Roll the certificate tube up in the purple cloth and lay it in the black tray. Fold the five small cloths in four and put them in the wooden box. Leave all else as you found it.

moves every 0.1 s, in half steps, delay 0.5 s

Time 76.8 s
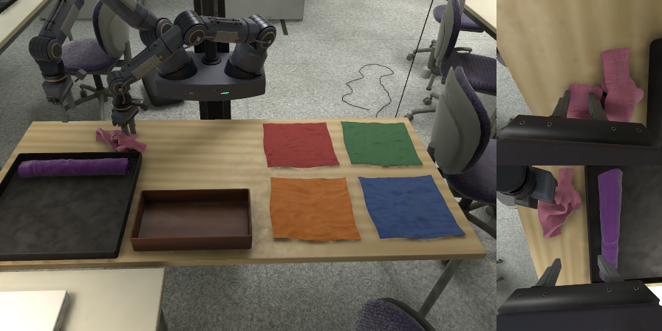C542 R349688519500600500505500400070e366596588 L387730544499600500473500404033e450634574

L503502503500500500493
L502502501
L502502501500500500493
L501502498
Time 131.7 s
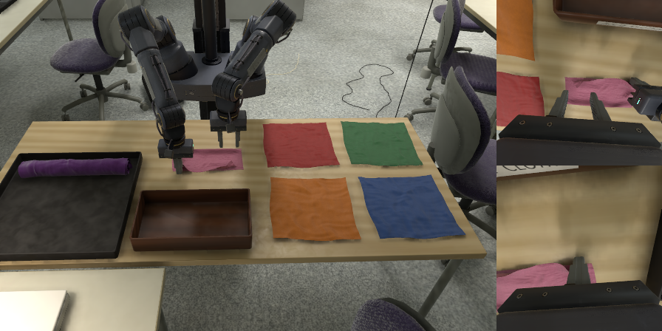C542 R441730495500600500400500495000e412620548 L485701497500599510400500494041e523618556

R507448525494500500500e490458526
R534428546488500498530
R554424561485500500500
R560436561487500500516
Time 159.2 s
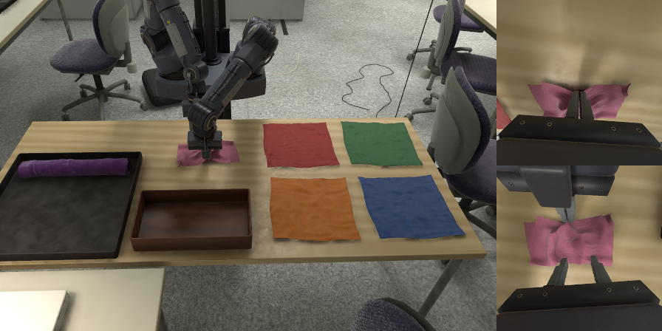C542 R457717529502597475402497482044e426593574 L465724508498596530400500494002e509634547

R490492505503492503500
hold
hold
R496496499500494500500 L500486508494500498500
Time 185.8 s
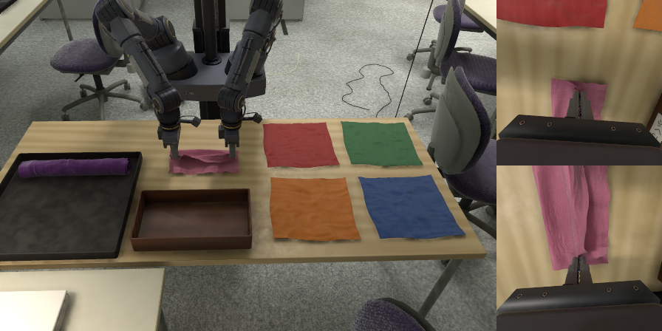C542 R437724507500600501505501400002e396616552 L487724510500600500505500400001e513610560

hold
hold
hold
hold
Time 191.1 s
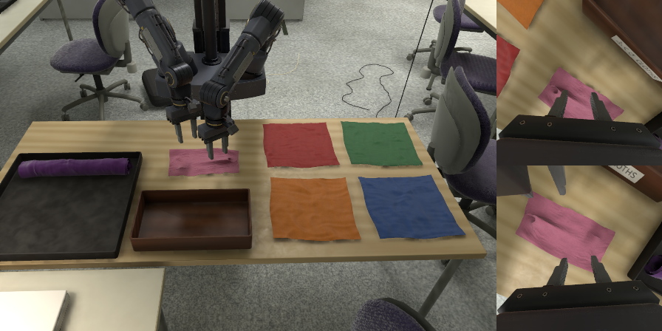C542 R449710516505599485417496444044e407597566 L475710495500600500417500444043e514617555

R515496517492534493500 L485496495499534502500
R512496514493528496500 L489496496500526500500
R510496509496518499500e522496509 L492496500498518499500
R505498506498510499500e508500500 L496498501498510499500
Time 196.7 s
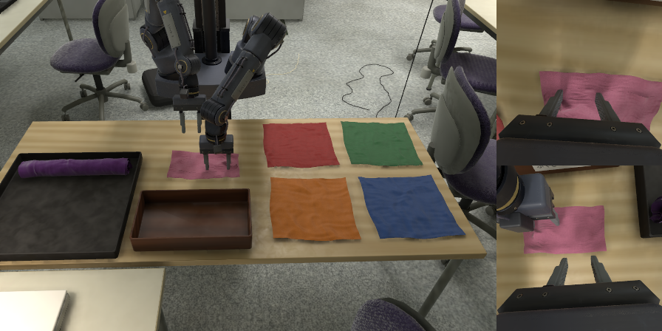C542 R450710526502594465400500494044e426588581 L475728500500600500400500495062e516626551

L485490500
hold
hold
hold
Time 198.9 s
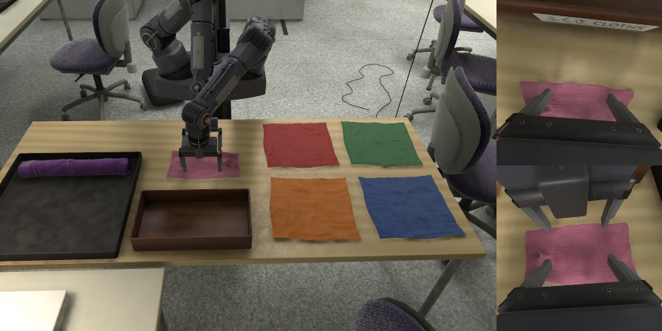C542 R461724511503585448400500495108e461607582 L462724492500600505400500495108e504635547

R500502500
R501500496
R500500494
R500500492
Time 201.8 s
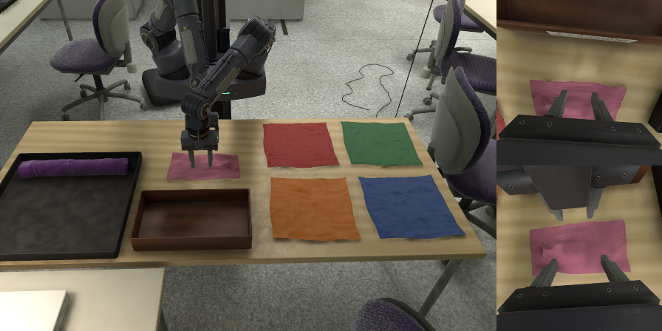C542 R461717512502590457400500495076e442598575 L463715489500600500400500495046e505629549

hold
hold
R500522494506500500500 L500524515500500500497
R501546490511500499500 L499548525500500500497
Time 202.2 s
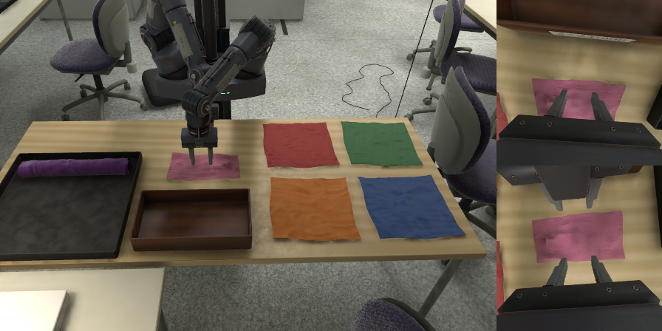C542 R461713517502594465400500495046e432595574 L463714489500600500400500495046e505628550

R500558492508500500500 L500558521
R501554498 L500552508
R501540503 L501542503
R499528502 L499534502
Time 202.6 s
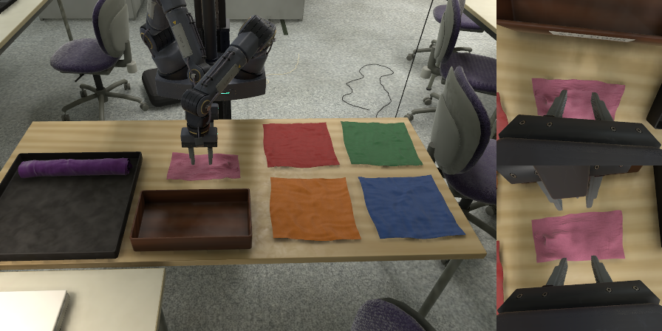C542 R461713518502594465400500495046e432595574 L463713489500600500400500495046e505628550

R499518502 L499524502
R500514500 L499516502
R499510502 L502510501
R499506502 L500506500
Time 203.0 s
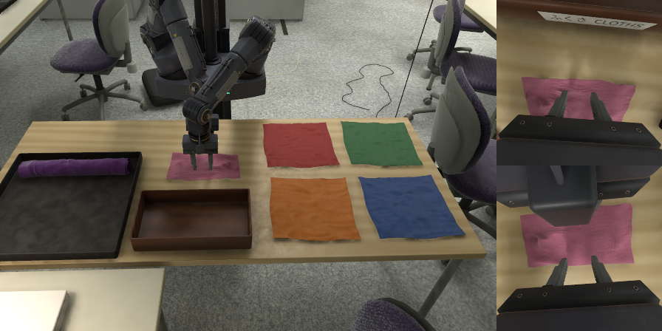C542 R461724516501596470400500494046e434602566 L463724493500600500400500495043e506631549

R499504502500500500497
R499504502500500500508
R499504502500500500490 L501504503500500500490
hold
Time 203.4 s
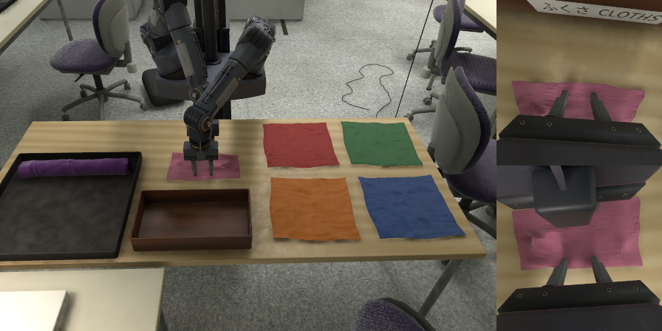C542 R461729516501595470400500494046e438605565 L463730493500600500400500495043e505634547

hold
hold
R499502502502500501497 L499504502
hold
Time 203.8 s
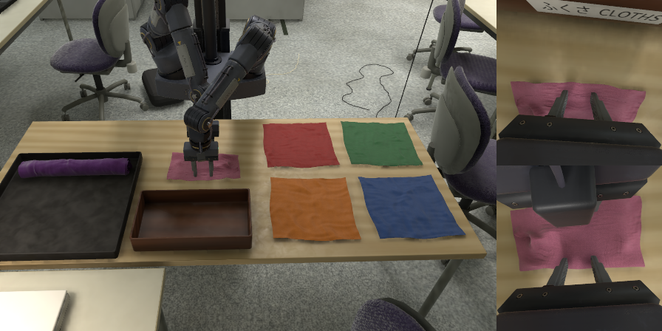C542 R461730516502595470400500494044e438605564 L463730493500600500400500495043e505635547

hold
hold
R497502501500500500490 L499504502498500499490
R497502501500500500490
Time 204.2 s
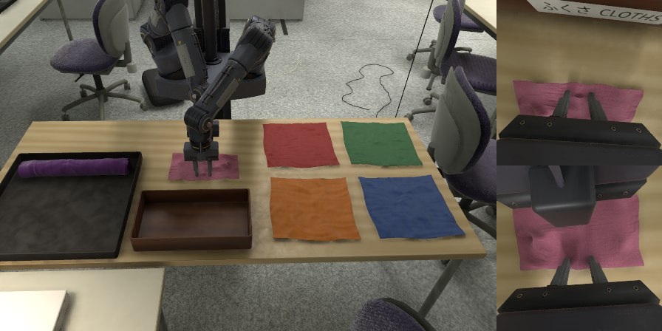C542 R461730516502595470400500494036e438605565 L463730493500600500400500494033e505635547

hold
hold
hold
hold
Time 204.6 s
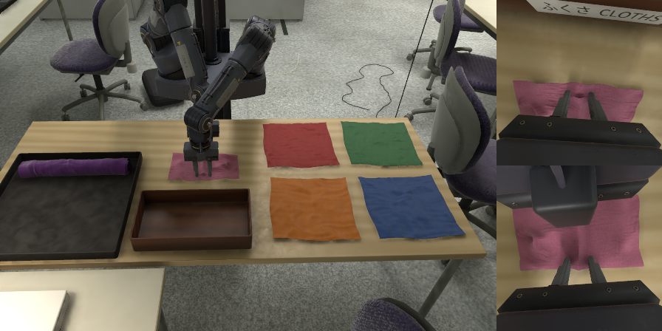C542 R462730516502596471400500494033e438606564 L463730493500600500400500495033e505635547

R499502504500500500490 L501504503500500500490
R499502504500500500490
hold
hold
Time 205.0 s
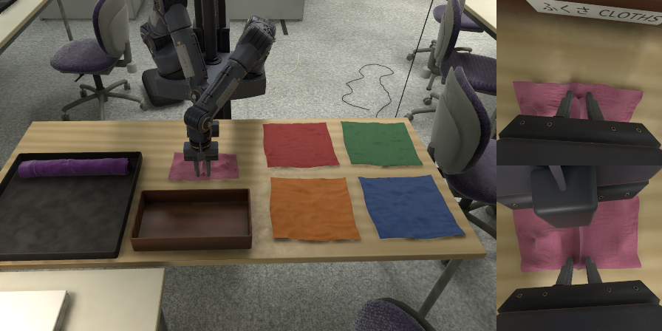C542 R462730516502596470400500494023e437606564 L463730493500600500400500494024e505634547

R499504502500500500493 L501504503500500500493
R499504502500502500493 L501504503500500500493
R499502504500502500493 L501504504500500500495
R499504504500500500495
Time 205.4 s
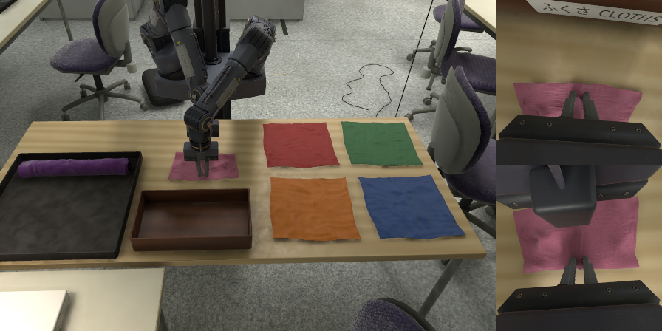C542 R461730516502595470400500494014e438605564 L463730492500600500400500494014e505634547

R497504501
hold
hold
hold
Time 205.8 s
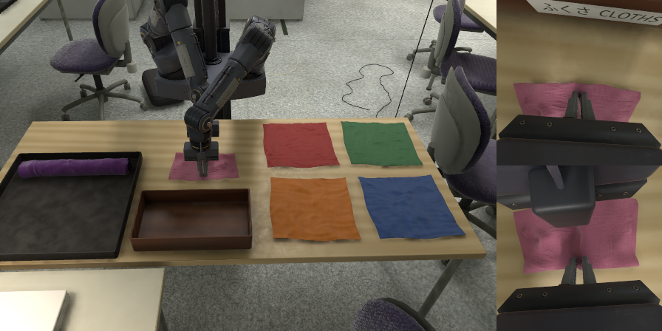C542 R462730516502595470400500495005e438605564 L463730492500600500400500494002e505634547

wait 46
R499502502
R499500502 L499502502
L499500502
hold
hold
R497492501502500501500 L501490504506500500500
R498484499504500501500 L501480504513500500500
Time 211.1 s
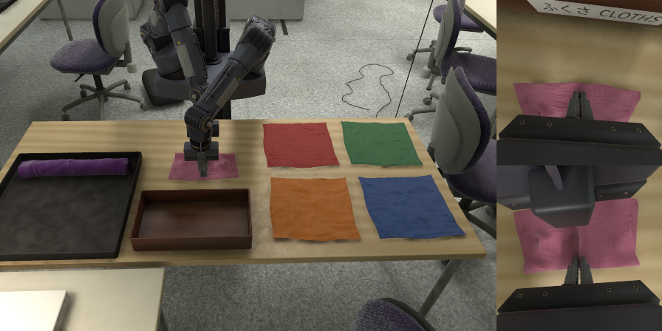C542 R462730516502595470400500494004e438605564 L463730493500600499400499494002e505634547

R500476500 L499472504515500500500
R499472502 L499470504515500500500
R501472503 L499472504512502502500
R499478502 L499478504510500501500
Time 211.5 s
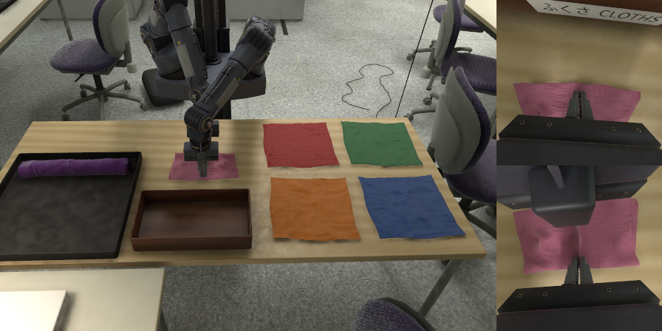C542 R461730516502595470400500494004e438605564 L463730493500600500400500494002e505634547

R499486502 L499484502506500500500
R499490502 L499490502504500499500
hold
hold
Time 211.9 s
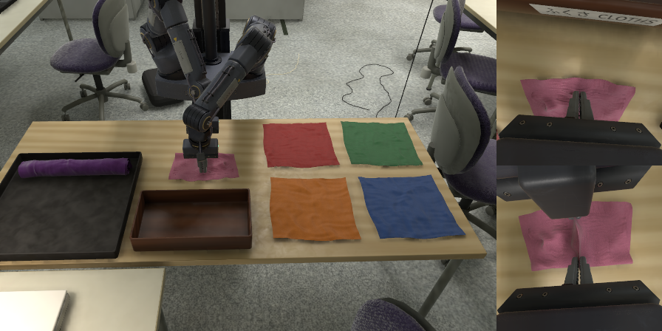C542 R461726515501596472400500495004e434603565 L463726493499600509400500494002e504636547

hold
R499510502 L500512500502500501500
R499520502 L500524500506500500500
R499526502 L501530503510500501500
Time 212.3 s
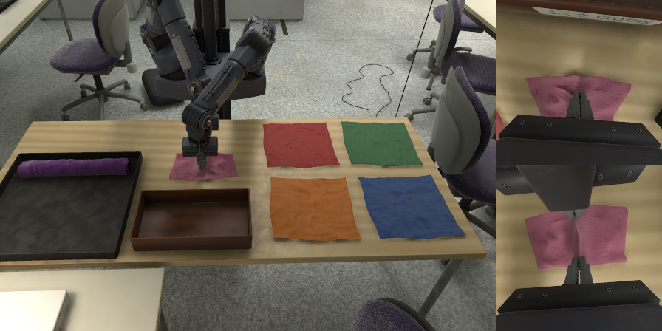C542 R461722515501596472400500494004e432601566 L463722493499599515400500495002e503637547

R502522501 L501524503510500501528
R501516503 L501516503508500500500
R499508502 L499508502504500499540
R499502502 L499502502502500501537
L500500500
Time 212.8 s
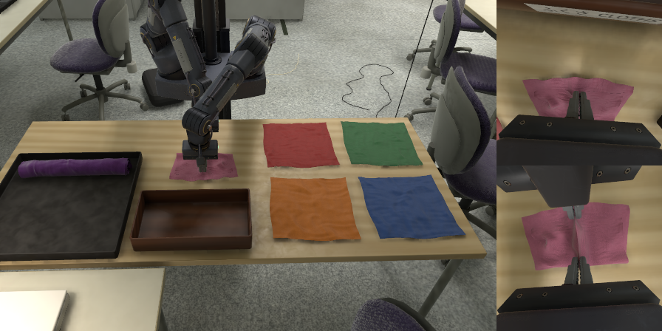C542 R461725516501596472400500495004e433602565 L463726493499598518400500495002e502641546

L500500500500500500500
L500500500
hold
hold
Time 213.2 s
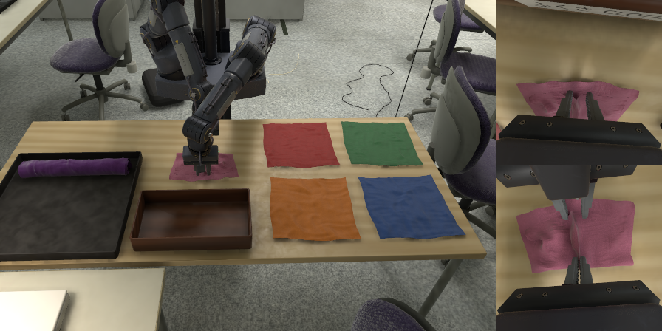C542 R461728516501596472400500494004e435604564 L463729493499597523400500495033e499647545

hold
L499502502
L499504502
L499506502
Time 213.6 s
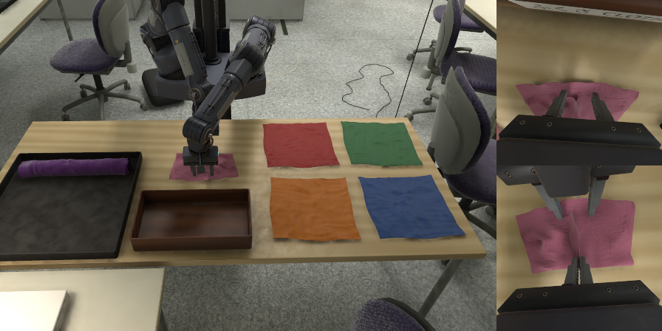C542 R461728516501596472400500494004e435604564 L463729492498597524400500495048e499648545

L501506503
L501504503
L501504503500500500490
hold
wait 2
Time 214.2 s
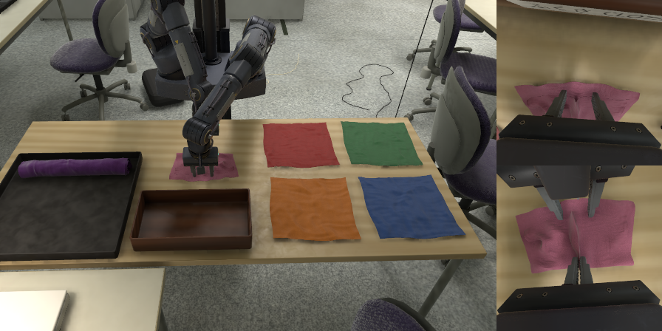C542 R461728516501596472400500495004e435604564 L463730492499597524400500495048e499649545

L499504502500500500497
hold
hold
hold
L501504504500500500490
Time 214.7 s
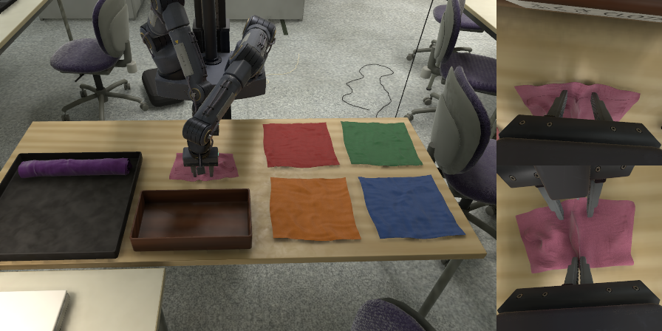C542 R461728516501596472400500495004e435605564 L463730492499597523400500495038e499649545

hold
hold
hold
L501504503500500500490
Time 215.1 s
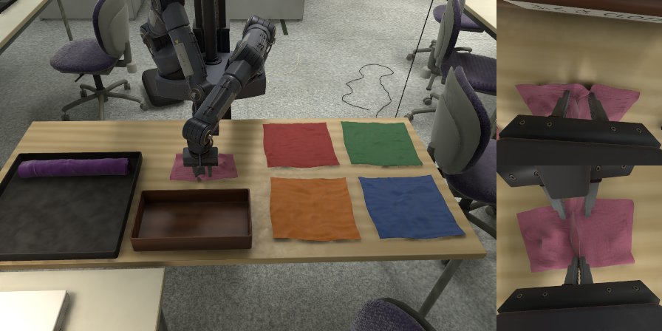C542 R461728516501596472400500495004e435605564 L463730492499597523400500495035e498649545

hold
hold
hold
L501504504500500500492
L501504504500500500492
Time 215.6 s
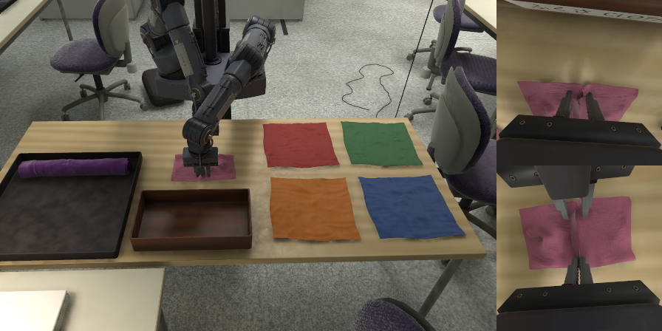C542 R461728516501596472400500495004e435605564 L463730492499597523400500495026e498649545

L499504502500500500495
hold
hold
hold
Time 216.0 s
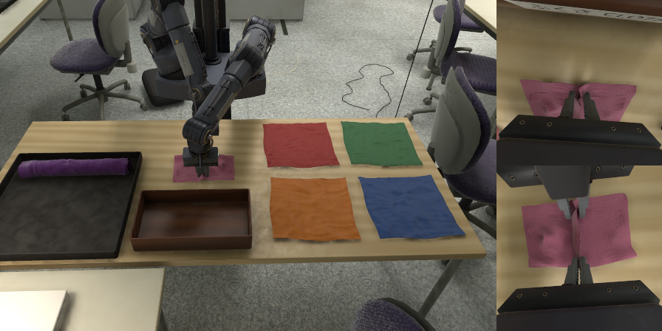C542 R461728516501596472400500495004e435605564 L463730492499597523400500495010e498649545

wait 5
L501500504
hold
L501500503
hold
hold
